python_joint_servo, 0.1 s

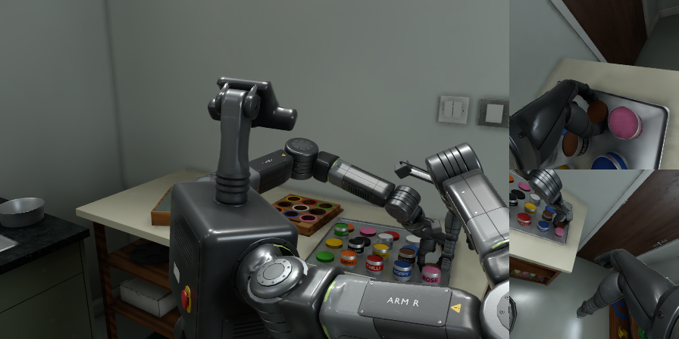R joints 119 60 -81 124 -90 81 -133, 416 -188 231, 0 0 -100, 94 34 0, 96, tips 15 -12 123, 21 106 124, 4 106 125, -13 107 122, -28 104 102. L joints 103 25 -109 85 62 -59 73, 620 96 19, 0 0 -100, -100 -2 0, 46, tips 15 -17 124, 24 -78 125, 7 -79 125, -10 -40 63, -21 -39 57. Torso joints 238. Base. Camera -221 -781 646, 34 89 -29, 93 -36 -1
right.servo_j([2.081, 1.050, -1.422, 2.159, -1.572, 1.419, -2.329])
right.gripper.move(0.096)
right.move_thumb(0.015, -0.012, 0.123)
right.move_index(0.021, 0.106, 0.124)
right.move_middle(0.004, 0.106, 0.125)
right.move_ring(-0.013, 0.107, 0.122)
right.move_little(-0.028, 0.104, 0.102)
left.servo_j([1.805, 0.438, -1.910, 1.481, 1.090, -1.031, 1.275])
left.gripper.move(0.046)
left.move_thumb(0.015, -0.017, 0.124)
left.move_index(0.024, -0.078, 0.125)
left.move_middle(0.007, -0.079, 0.125)
left.move_ring(-0.010, -0.040, 0.063)
left.move_little(-0.021, -0.039, 0.057)
torso.move(0.238)
base.move(0.000, 0.000, 0.000)

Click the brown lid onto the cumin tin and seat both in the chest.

left.gripper.move(0.031)
left.move_thumb(0.016, -0.027, 0.123)
left.move_index(0.024, -0.071, 0.125)
left.move_middle(0.007, -0.072, 0.124)
left.move_ring(-0.010, -0.040, 0.061)
left.move_little(-0.020, -0.040, 0.054)
